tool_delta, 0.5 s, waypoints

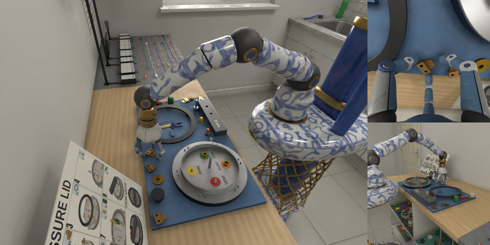R -110 610 539, 0 100 -1, -18 -1 -98, 50, tips 0 -33 147, 29 16 147, -28 17 147. Base. Camera 639, 2 64 76, 100 -3 0

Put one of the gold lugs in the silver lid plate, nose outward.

R500500504500500500491t500501500i498499500m502499500
